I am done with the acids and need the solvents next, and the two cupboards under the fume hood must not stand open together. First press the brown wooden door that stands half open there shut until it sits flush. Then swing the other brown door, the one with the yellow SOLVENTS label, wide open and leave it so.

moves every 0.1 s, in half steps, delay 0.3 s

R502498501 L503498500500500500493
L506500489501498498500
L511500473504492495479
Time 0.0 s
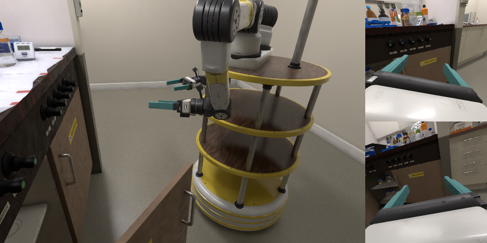C528 R486605573410507458458500591110e567526644 L475585452403507521522531592110e521504399

L519502451507486488500
L526504426509482482463
L532504413511478480500
R501500498 L534504407512474479484
L534504404513474480500
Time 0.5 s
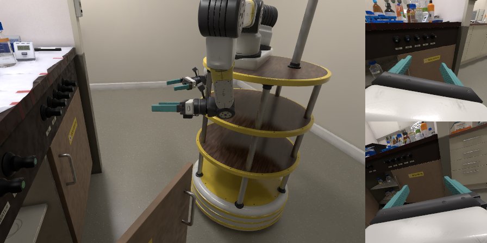C528 R486605573410507458458500591110e567525644 L477586444402513514517526595079e524501398

L535506402513474480485
L536506404513474477500
L535506405513474477484
L535506405513474477500e503438515
L536506404513474477485
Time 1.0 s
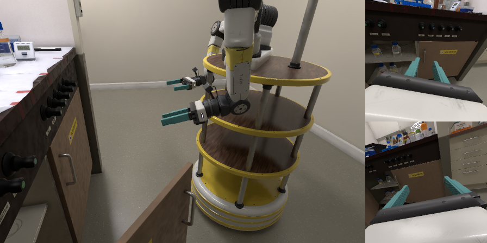C528 R486605573410507458458500591110e567526644 L486588417405532494498512599042e533486396

L536506404510474478500
L540508406510474478490e542446508
L541510407513474477500e605446497
L546510408513474477500e637456495
L549512411513476477500e627472499
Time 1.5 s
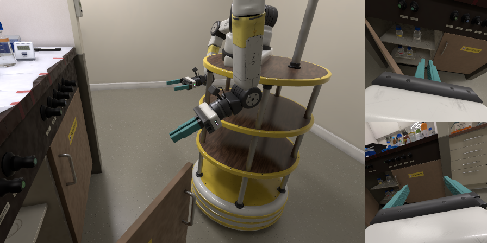C528 R486605573410507458458501591110e567526644 L495590391418553478476503597000e536469400

L552516416513476477500e598488502
L556530424513474477500e560504499
L557546433513474477500e523518493
L544564448511478480500
L526582464510484485500
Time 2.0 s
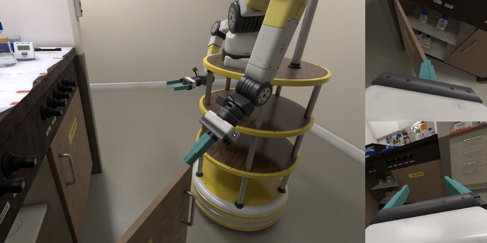C528 R486605573410507458458500591110e567526644 L508594366438571468453499588000e566460399

R502498501 L498582483505490491500
L475568503
L461546517e449540490
L458526523e455522495
L458510523e456508501
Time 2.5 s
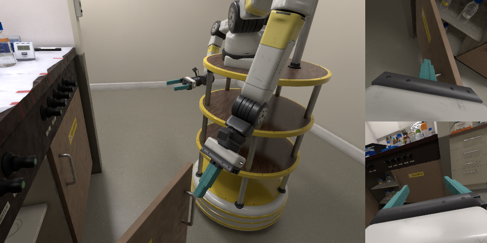C528 R486605573410507458458500591110e567526644 L513614356453582466440499580000e565472394

L460502524e462502503
L455498528500504500500e473502501
L444498532499506502500e469504503
L426498538499508502500e449504505
L413498541497510503500e440506508
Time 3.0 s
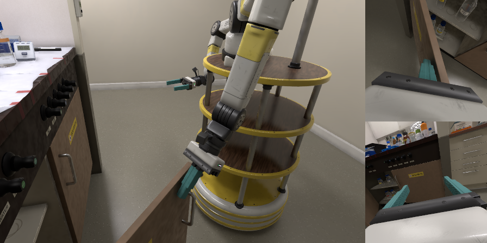C528 R486605573410507458458500591110e567526644 L502619362454582465440500580000e554478393

L405496542499512504500e448512507
L402496539499512504500e448512510
L400496532497512503500e443514513
L399498529497512503500e450520511
L399498524499512504500
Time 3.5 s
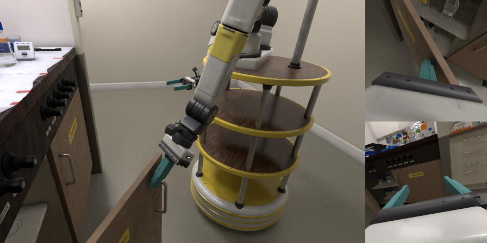C528 R486605573410507458458500591110e567526644 L479619372449580469448500585000e541480395

L398498518499512504500
L396496514499512504500
L396496511497512503500
L397496504497510503500
L395496500499510504500
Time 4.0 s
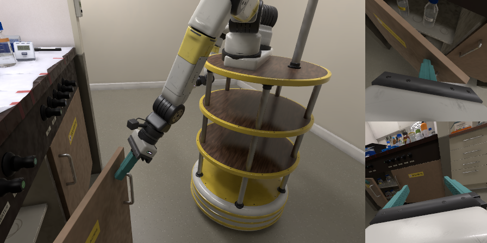C528 R486605573410507458458500591110e567526644 L451619379443578474458500591000e527485399

L403498496499510504500
L413496494499510504500
L427496492497508503500
L441496491497506503500
L453496491500504503500
